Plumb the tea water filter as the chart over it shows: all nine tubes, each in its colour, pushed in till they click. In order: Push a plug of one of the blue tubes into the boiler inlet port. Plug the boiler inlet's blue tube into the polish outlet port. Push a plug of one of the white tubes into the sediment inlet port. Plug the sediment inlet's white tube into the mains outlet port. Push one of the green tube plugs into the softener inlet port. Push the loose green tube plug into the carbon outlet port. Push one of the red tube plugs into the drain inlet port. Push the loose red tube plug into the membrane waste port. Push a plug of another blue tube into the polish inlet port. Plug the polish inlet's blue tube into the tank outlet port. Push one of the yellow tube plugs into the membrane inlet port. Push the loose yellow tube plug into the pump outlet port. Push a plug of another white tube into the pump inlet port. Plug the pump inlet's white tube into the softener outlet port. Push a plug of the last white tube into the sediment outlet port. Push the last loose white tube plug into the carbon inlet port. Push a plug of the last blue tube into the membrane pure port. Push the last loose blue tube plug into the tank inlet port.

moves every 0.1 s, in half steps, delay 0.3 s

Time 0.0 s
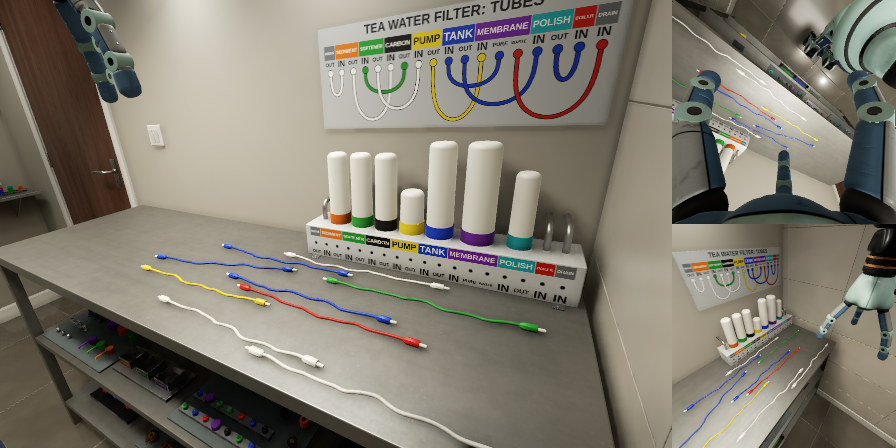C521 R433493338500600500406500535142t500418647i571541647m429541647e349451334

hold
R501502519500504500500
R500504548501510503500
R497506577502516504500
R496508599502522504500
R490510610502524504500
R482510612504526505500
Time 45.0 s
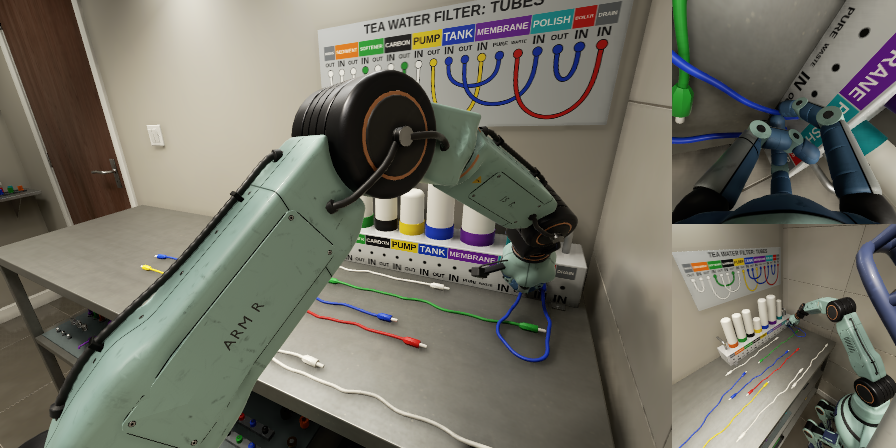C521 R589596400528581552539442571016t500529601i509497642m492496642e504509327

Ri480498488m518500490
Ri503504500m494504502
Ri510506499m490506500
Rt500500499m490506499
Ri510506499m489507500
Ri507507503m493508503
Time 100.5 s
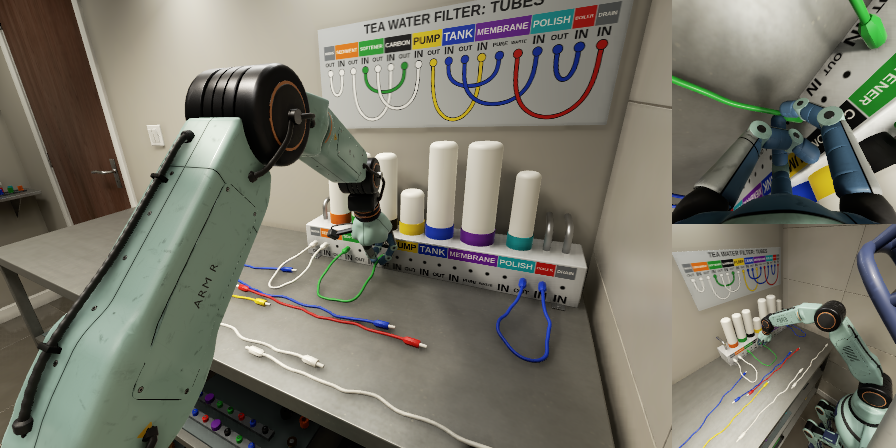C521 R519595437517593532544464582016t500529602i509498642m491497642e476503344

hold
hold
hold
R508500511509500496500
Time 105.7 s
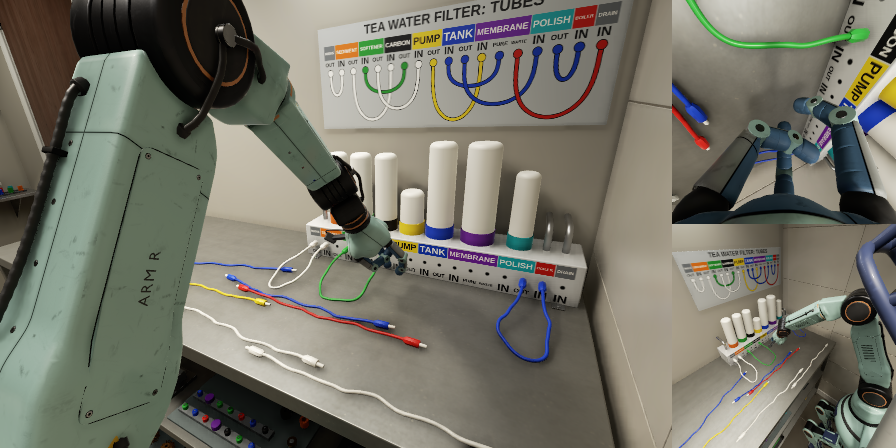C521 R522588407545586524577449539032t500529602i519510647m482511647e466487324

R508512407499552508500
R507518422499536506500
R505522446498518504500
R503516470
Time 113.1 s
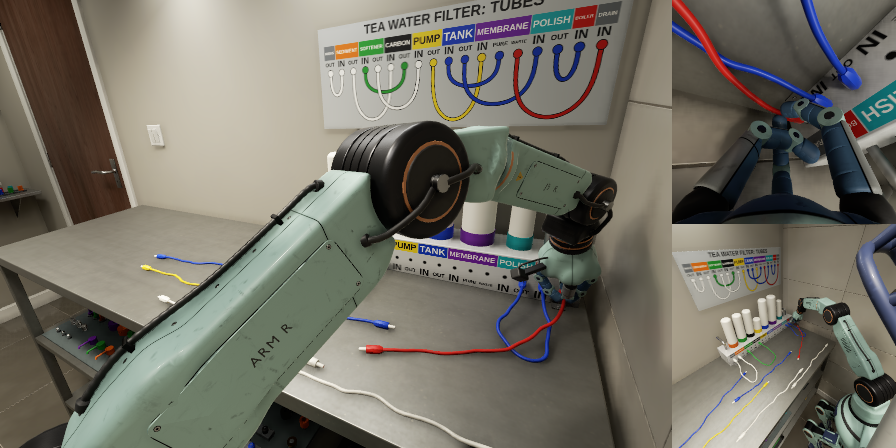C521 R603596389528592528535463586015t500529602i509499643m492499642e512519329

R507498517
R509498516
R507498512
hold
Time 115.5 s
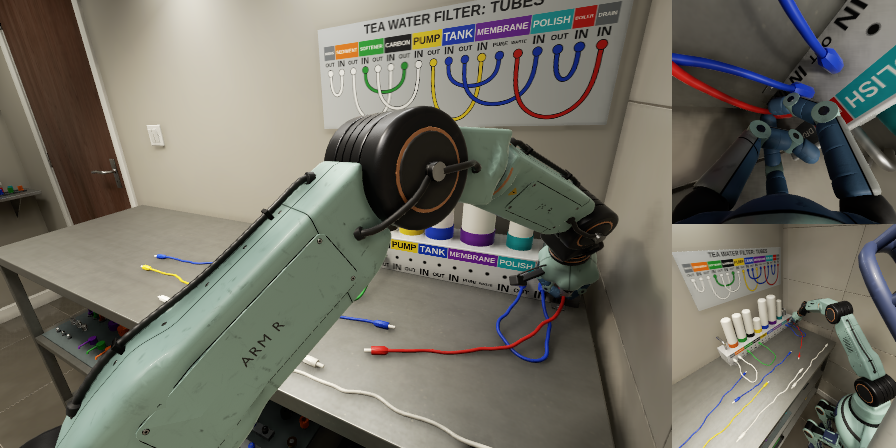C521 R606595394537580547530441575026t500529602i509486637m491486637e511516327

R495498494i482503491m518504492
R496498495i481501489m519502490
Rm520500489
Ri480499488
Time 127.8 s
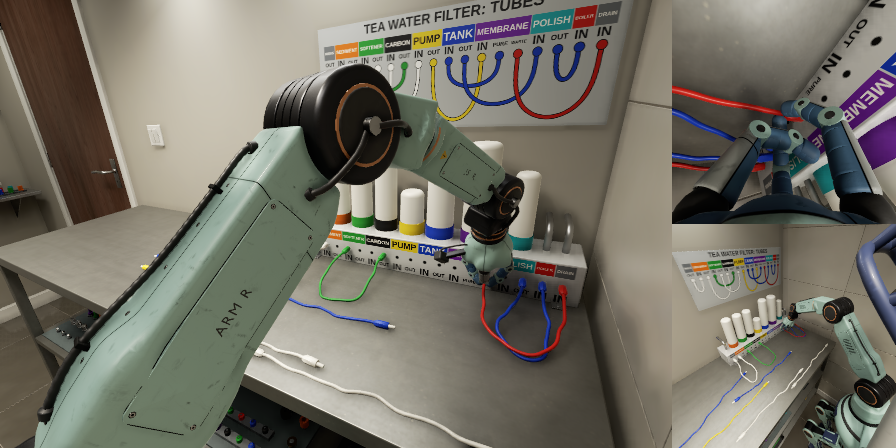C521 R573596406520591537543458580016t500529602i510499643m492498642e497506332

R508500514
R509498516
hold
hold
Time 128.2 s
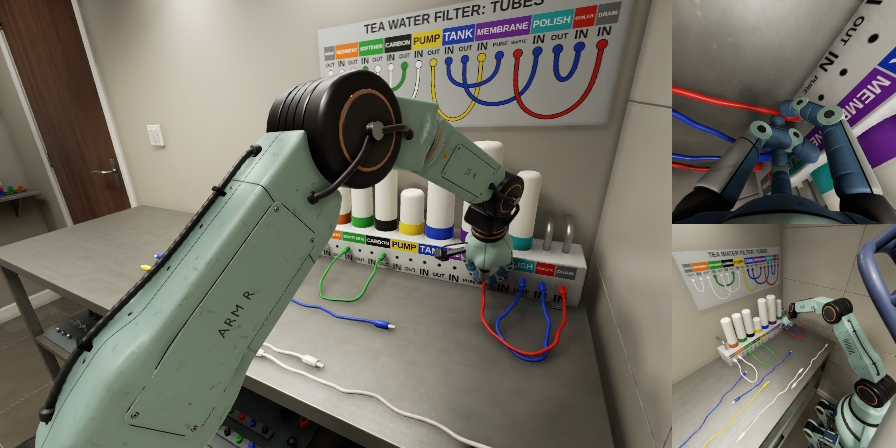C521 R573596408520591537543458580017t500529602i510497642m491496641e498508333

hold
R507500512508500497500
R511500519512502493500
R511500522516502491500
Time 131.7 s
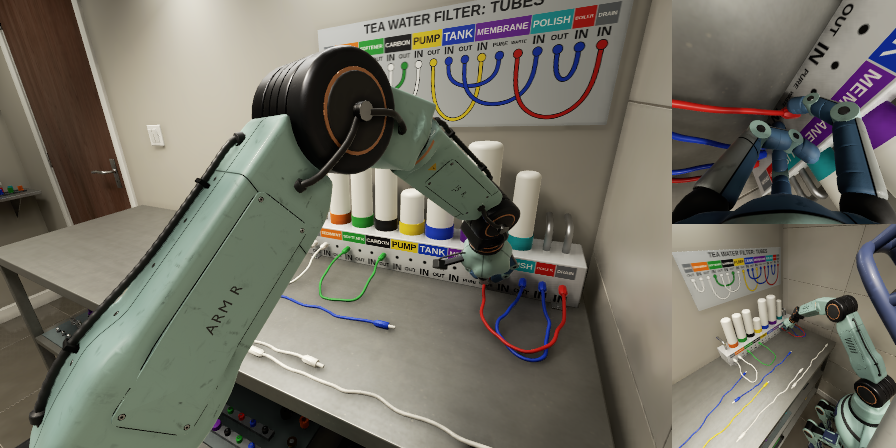C521 R574595409529581551540441571029t500529602i519503640m481503640e495503330

hold
Ri499501501m501501501
Ri499501500
Rm501500500
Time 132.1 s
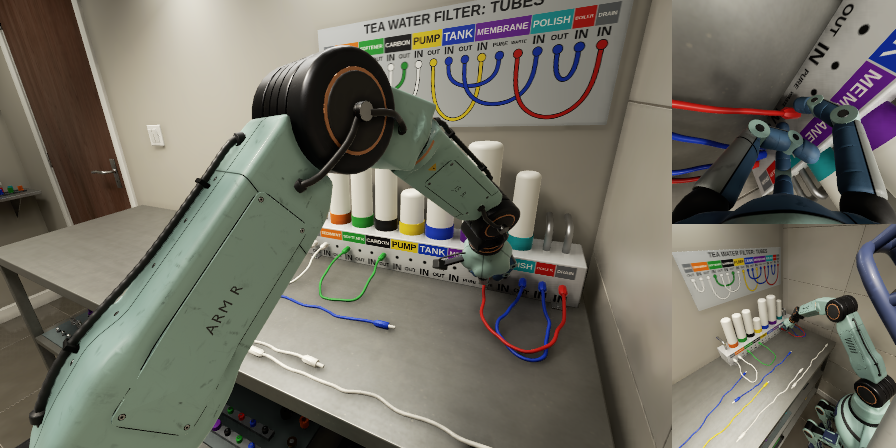C521 R574595409529581551540441571032t500529602i519510646m481510646e495503330

R496496498
R476480491498508501500
R451464481497516502500
R435468476495528504500
R429482475494538505500
R425488476494542505500
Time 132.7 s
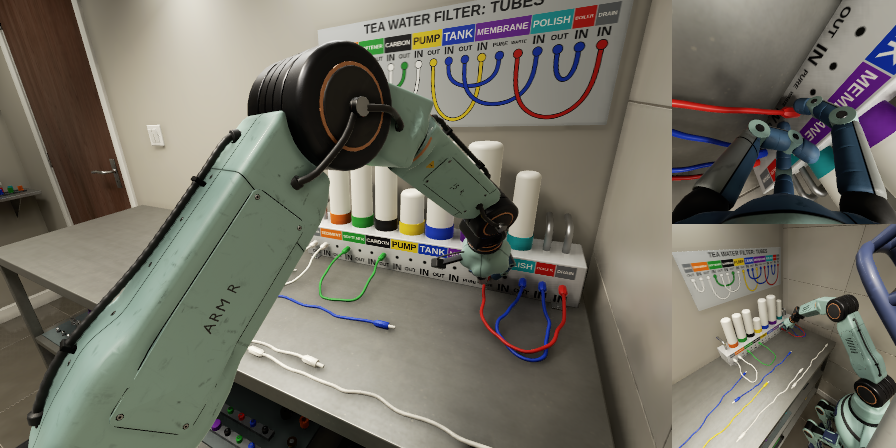C521 R572594408530581550541442570032t500529602i518511646m481510647e493501329

R425492476495544506500
R425496476495548506500
R426498477495550506500
R417498474494558509500
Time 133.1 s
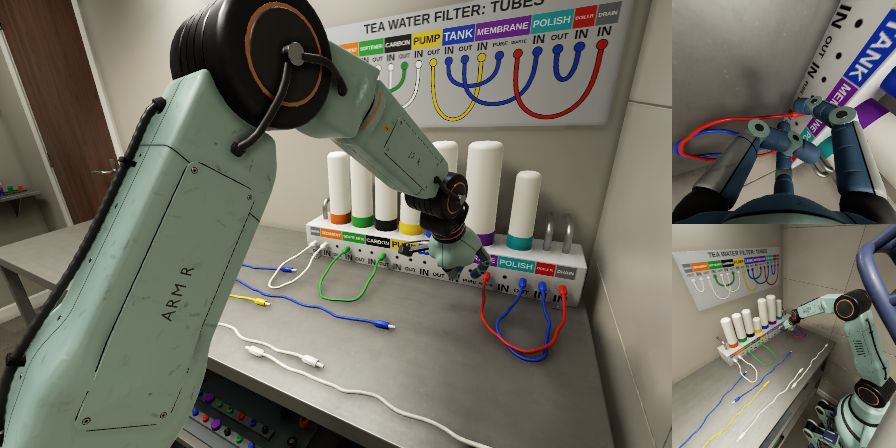C521 R557589402539584538559446559032t500529602i518511646m482510647e480492325

R401498466495570514500
R392500461497574512500
R394506461498568511500
R411516466500550510500
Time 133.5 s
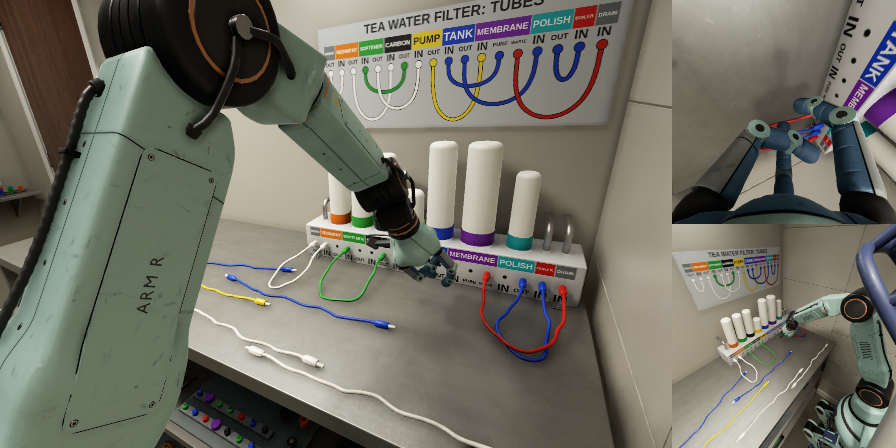C521 R540588396545587519580451534032t500529602i518511646m482510647e471487322

R431524474499530508500
R458520484498514504500
R482510493
hold
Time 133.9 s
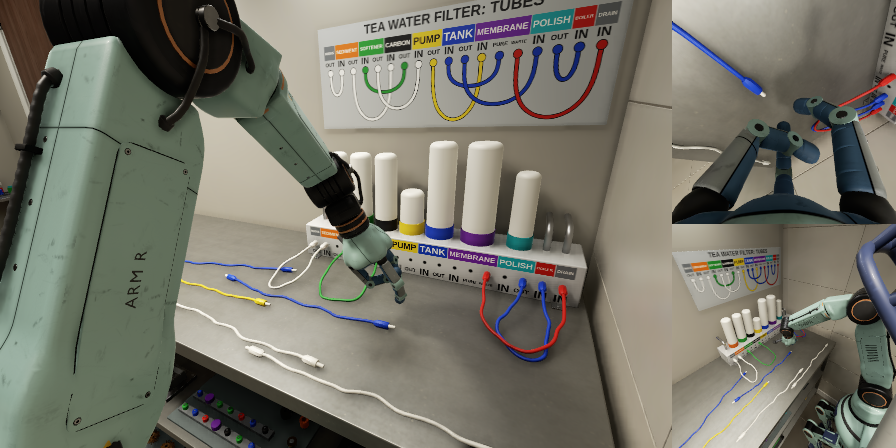C521 R518589387543590497590457493032t500529602i518511646m482510647e465485321

hold
hold
hold
hold
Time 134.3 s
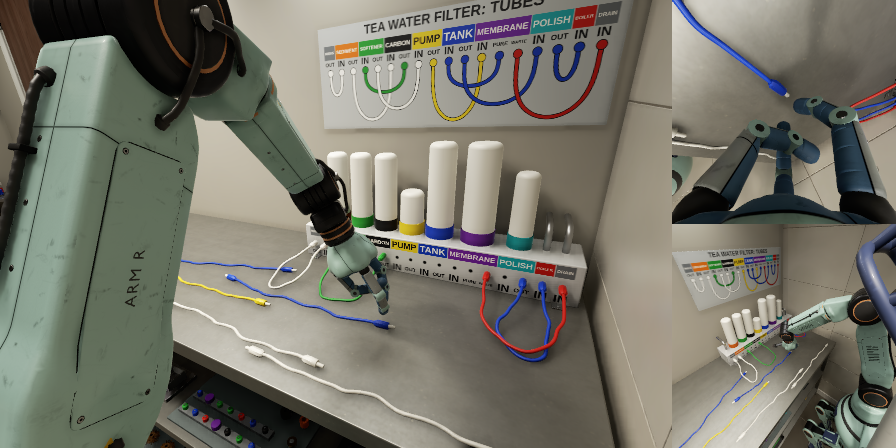C521 R512592385541591494590459488032t500529602i518511646m482510647e464485321

hold
R488520511501510502500
R478538521501520502500
R483544520500516500500
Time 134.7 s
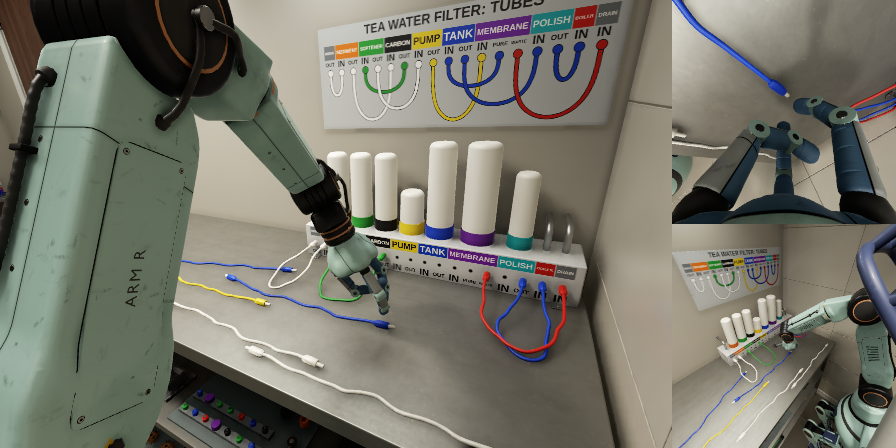C521 R512592385541591494590459488032t500529602i518511646m482510647e464485321

R489542513500510500500
R495532504
R498522501
R500512500
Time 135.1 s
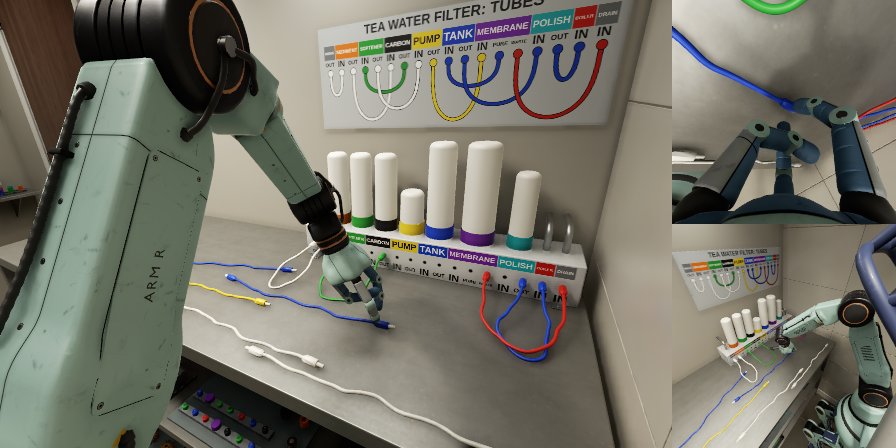C521 R509600388539591490589459478032t500529602i518511646m482510647e465488328

R500506500
hold
hold
hold
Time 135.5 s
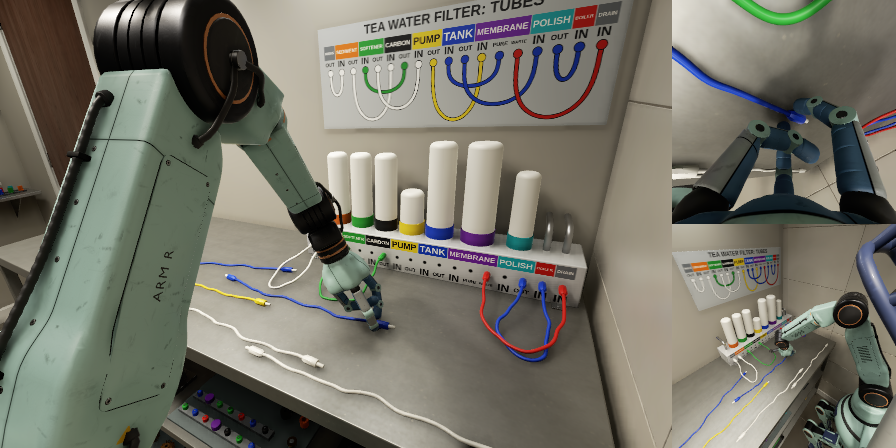C521 R509604389539591490588459477032t500529602i518511646m482510647e466490331

Ri486492497m515492496
Ri483490493m518490493
Ri483490492m518490492
Ri483491489m517491489
Ri480492487m520493486
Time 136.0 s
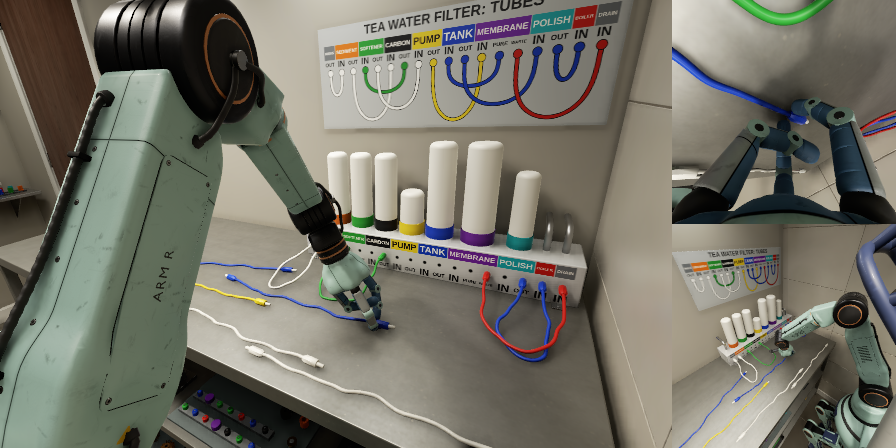C521 R509604389539591490589460477022t500529602i512507645m488507645e466491331

Ri481495488
Ri482497489m518498488
Ri483499490m518499489
hold
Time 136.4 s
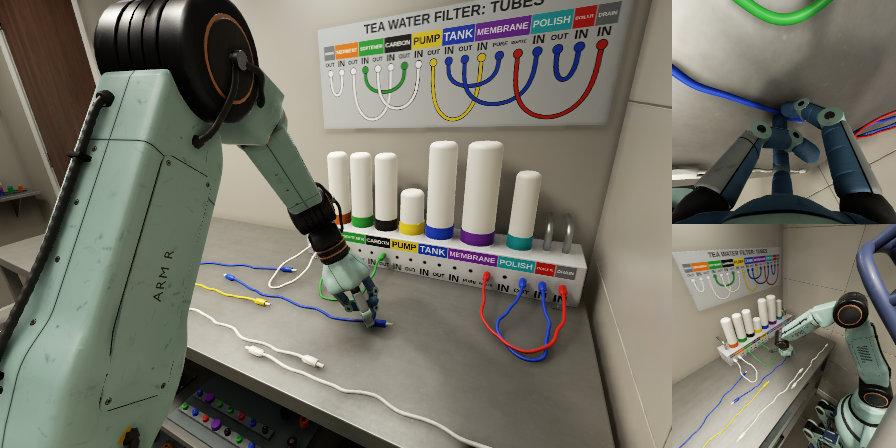C521 R509604389539591490589460477015t500529602i509499643m492498642e466491331

Ri483499491m517499490
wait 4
R500498500
R500490500
R508476501
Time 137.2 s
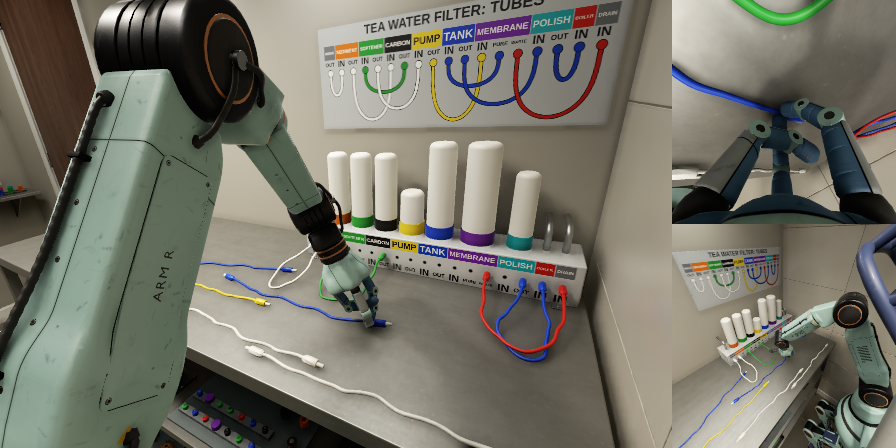C521 R509604389539591490589460477015t500529602i509499643m492498642e466491331

R520462503500496500500
R540452503500486500500
R558448502500474500500
R576460499500458500500
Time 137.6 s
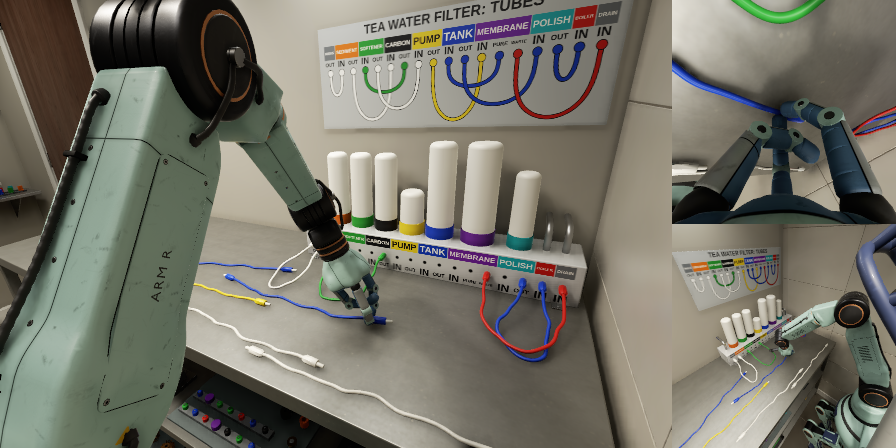C521 R509601389539591490589460477015t500529602i509499643m492498642e466490330

R588476498500446500500
R592488497500440500500
R592494497500438500500
R591500495500438500500
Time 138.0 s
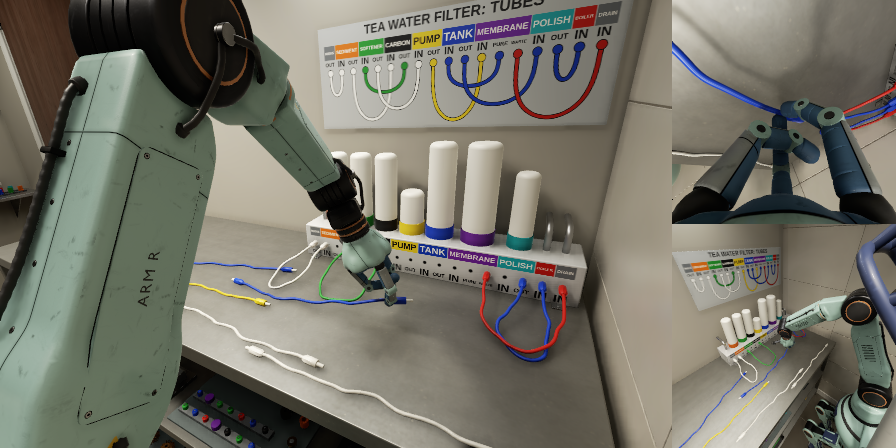C521 R521592389540592498591460495015t500529602i509499643m492498642e467487324

R594500496500438500500
R594500496500438500500
R593500498500438500500
R595504507500440500500
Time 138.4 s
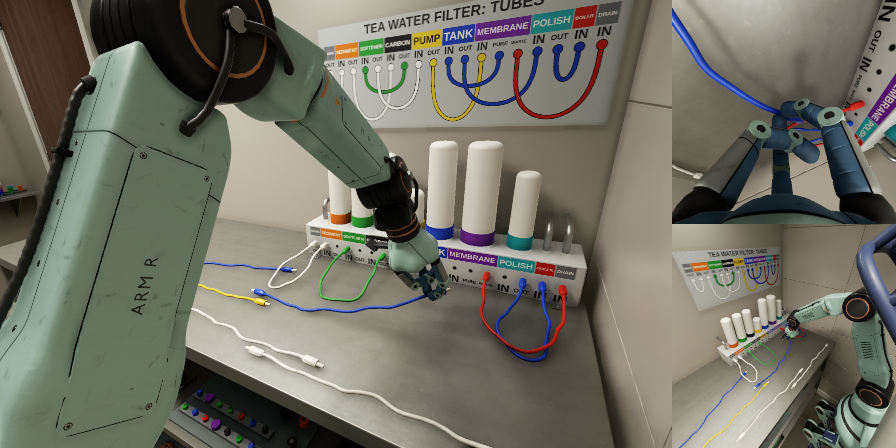C521 R541590389536592515585461536015t500529602i509499643m492498642e473487321

R595508517500444497500
R583512528500456497500
R566514539500470500500
R542514536500484500500
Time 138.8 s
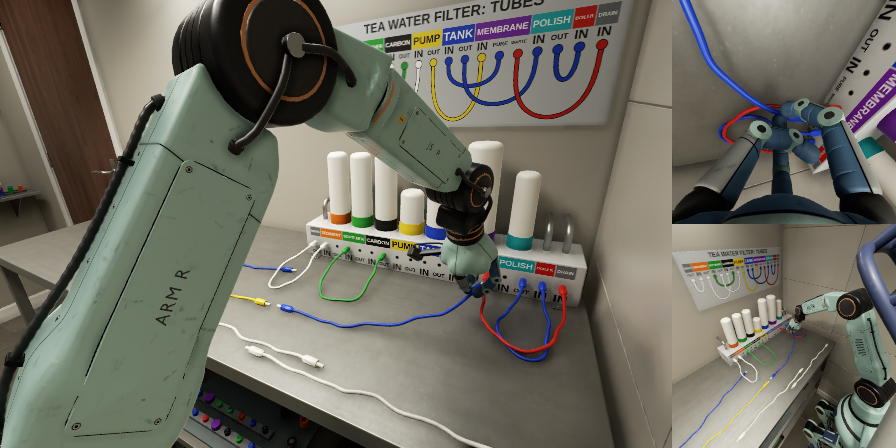C521 R562590390525592529561462569015t500529602i509499643m492498642e486493323

R523512531
R510506517
hold
hold
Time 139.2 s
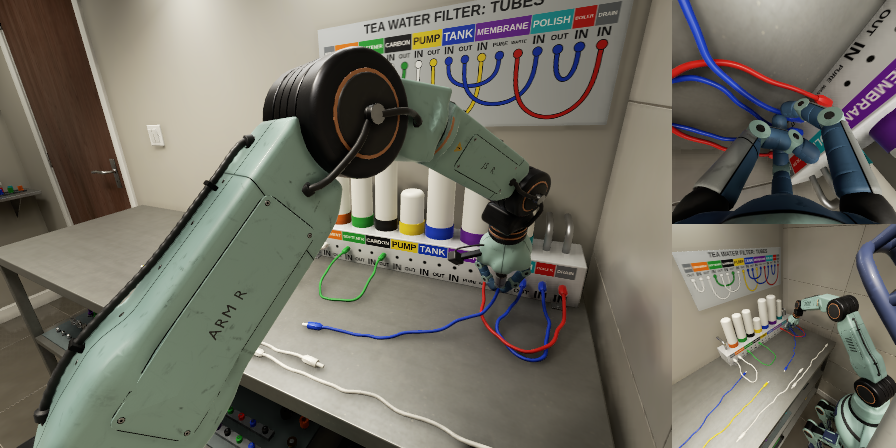C521 R576593397517592534543462582015t500529602i509499643m492498642e499505329

R498500501
hold
hold
hold
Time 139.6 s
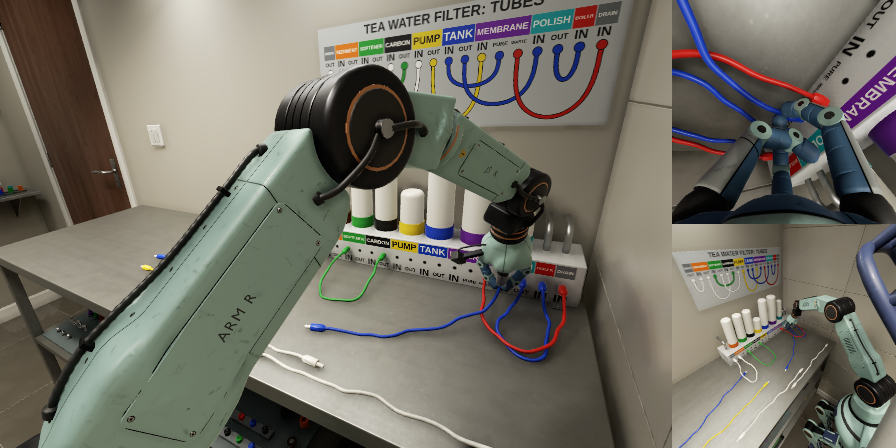C521 R577594399517592535542461582015t500529602i509499643m492498642e500507330

R506504505
R510506510502498499500
R510506510
R508504507
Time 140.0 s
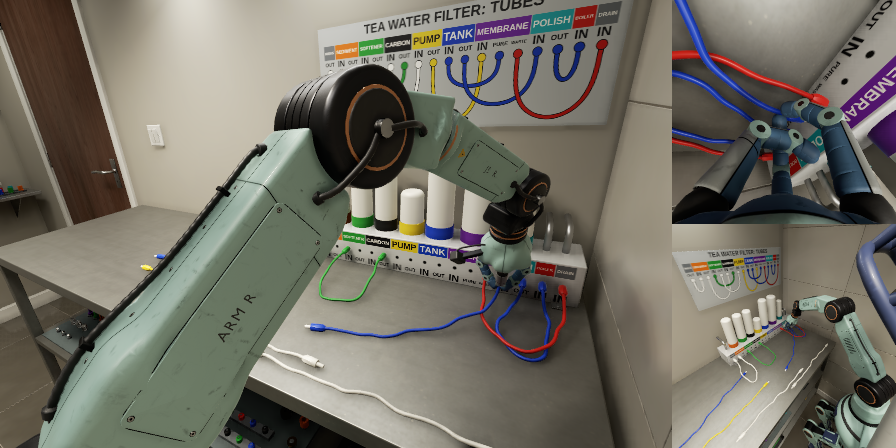C521 R577594400517592535542461582015t500529602i509499643m492498642e500507330

R507504502
R506504501
R504502502
R504502502
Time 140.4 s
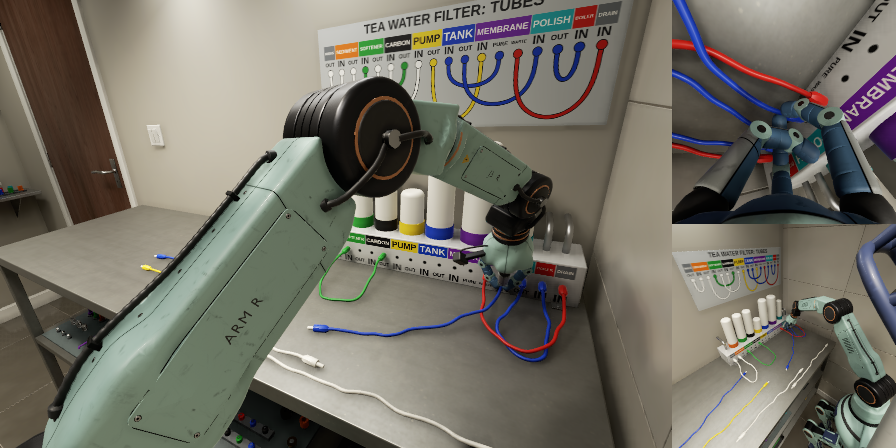C521 R579595402517592535542461582015t500529602i509499643m492498642e502509331

R504500505
R503498508
R504498512
R506498515
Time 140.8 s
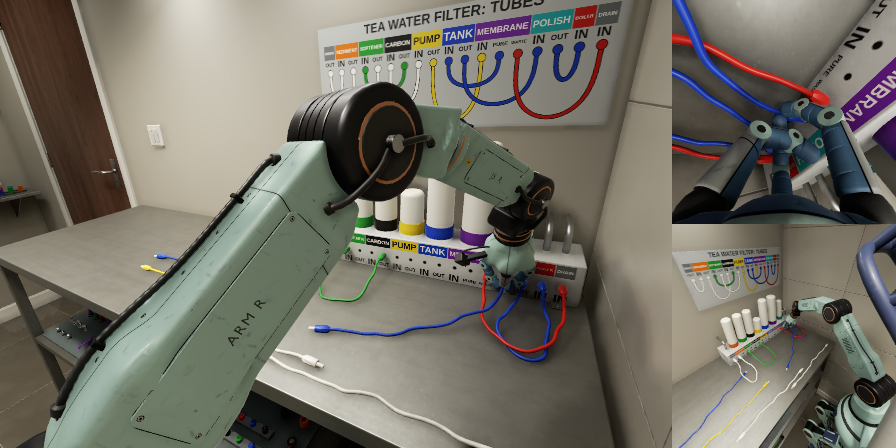C521 R580596402517592535542461582015t500529602i509499643m492498642e503510331

R509498516
R509500516
R507500512
hold
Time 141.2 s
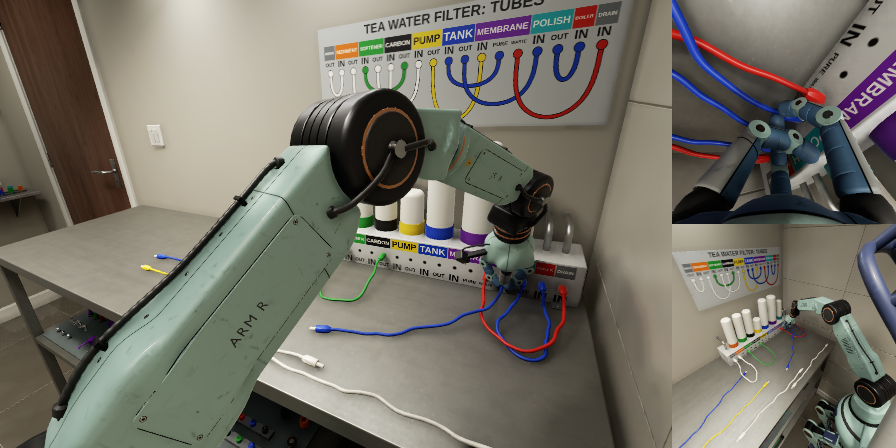C521 R581595404517592535542461582017t500529602i509496642m492495641e503512332

hold
R508500511508502494500
R512500516516502491500
R513498521517502490500i484506494m516506493
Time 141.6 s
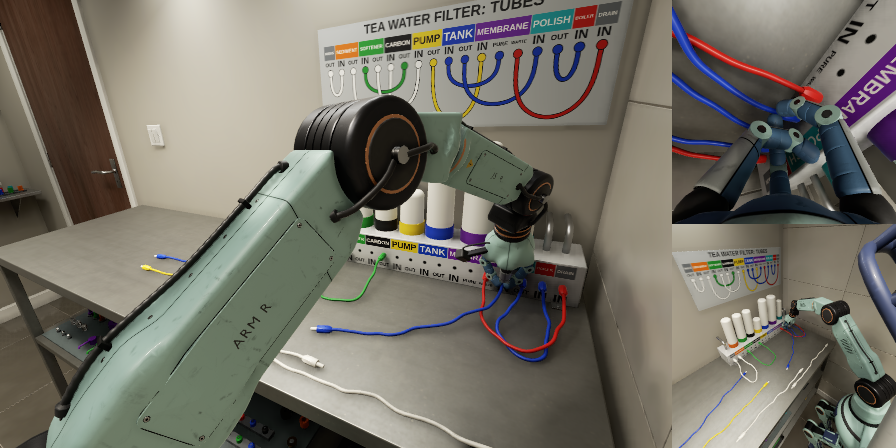C521 R581595404517592535542461582018t500529602i509494641m492493640e504513333

R513498525519502489500i484509496m516509495
R515500527520502490500i483509495m517509494
R514502522518504491500
R515500524514504492500
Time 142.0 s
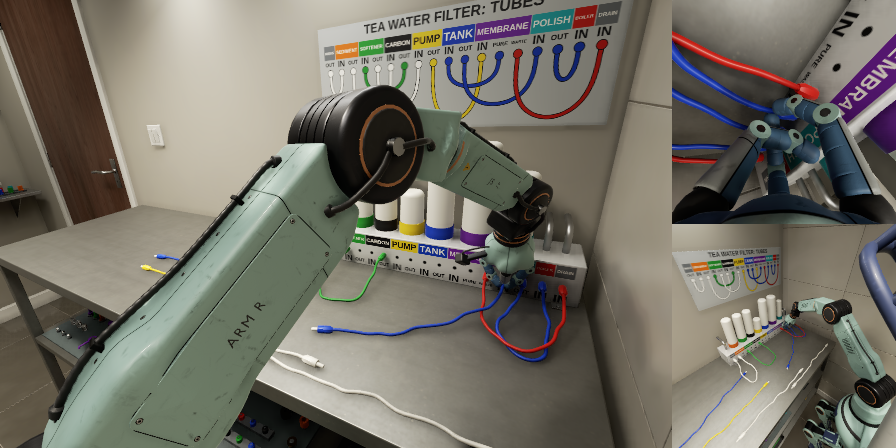C521 R582595406522587543540452578024t500529602i509488639m492487638e503511332

R516502528510502493500
R516502528
R515502527
R515502527
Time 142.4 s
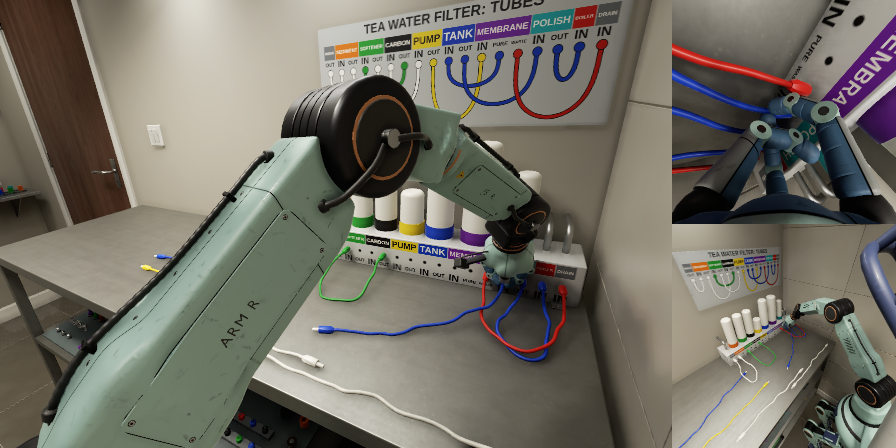C521 R584595408527581551539442571029t500529602i510484636m492483635e502509331

hold
hold
R508502514
R501504504
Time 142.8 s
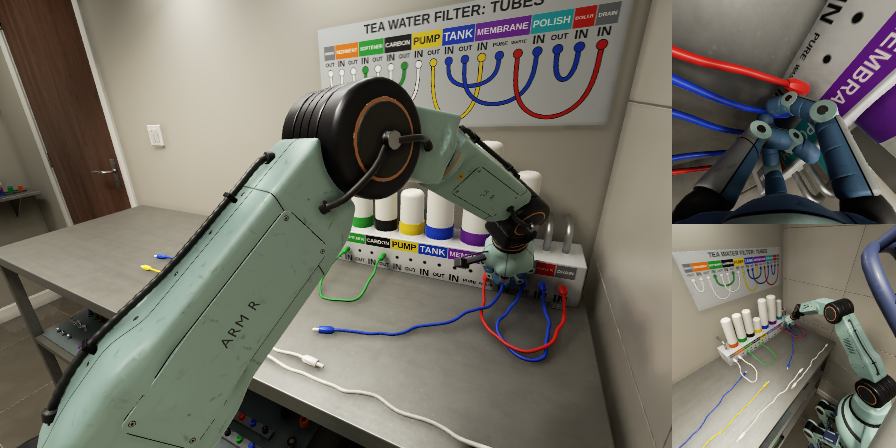C521 R584595408528581552539441571031t500529602i510482635m492481634e502510331

R498504497502500499500
R494504492
R494502492
R494502492
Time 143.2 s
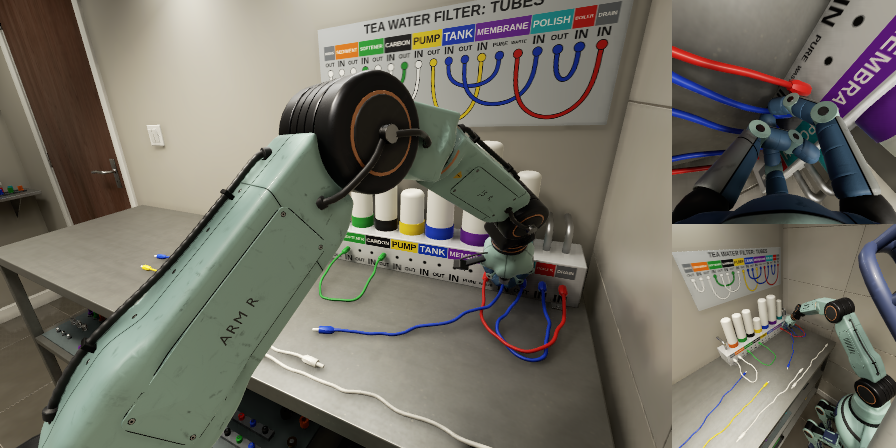C521 R583595407528581552539441571026t500529602i509486637m491485637e501508330

R497500492500500500500
hold
R499498498i483501491m518501490
hold
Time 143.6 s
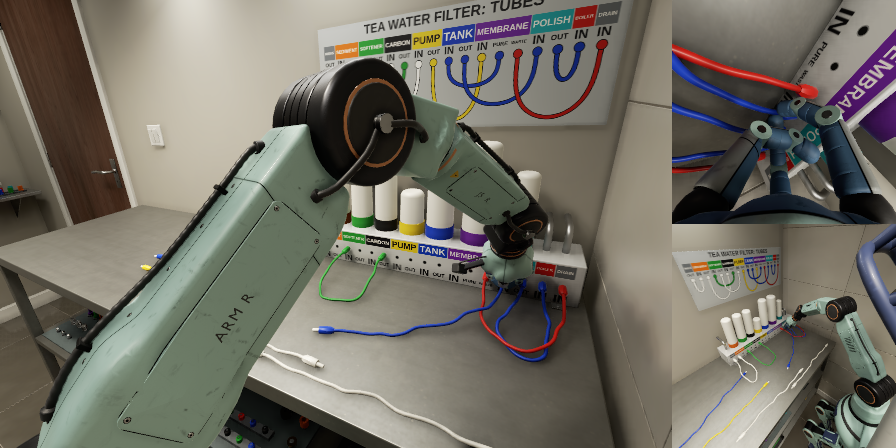C521 R582596405528581552538441571017t500529602i508496642m491495641e500506329

hold
Ri505504502m496504502
Ri510506500m490506500
Ri510506499m490506499
Ri510507499m490507499
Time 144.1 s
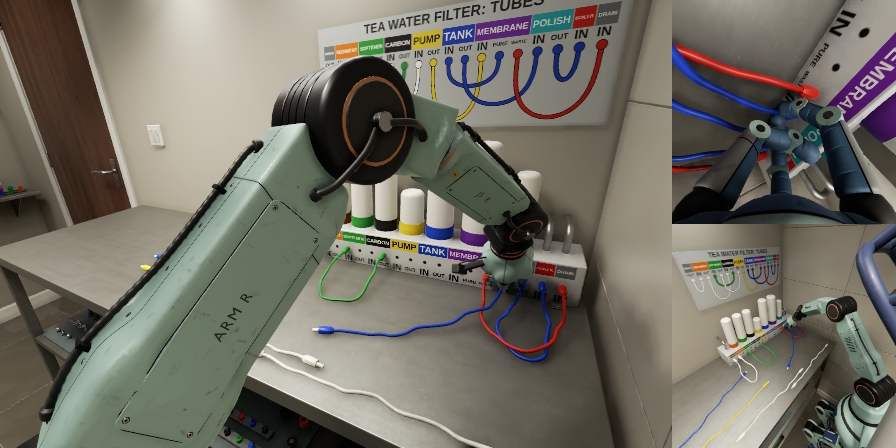C521 R581596404528581552539441571016t500529602i509497642m492496641e500506329

Ri507508504m492509504
Ri502507504m497507505
Ri499504504m501505505
Ri497503503m503503503
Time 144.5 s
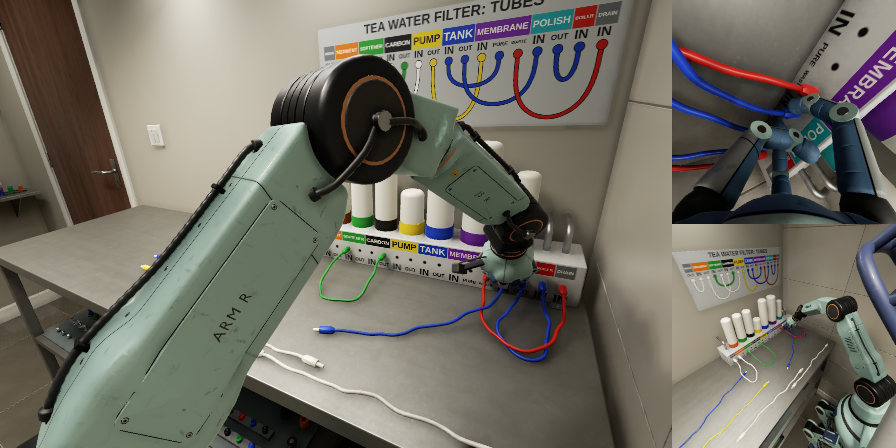C521 R581595404528581552538441571029t500529602i519504641m481503641e500505328

Ri498501501
hold
Rm501500500
hold
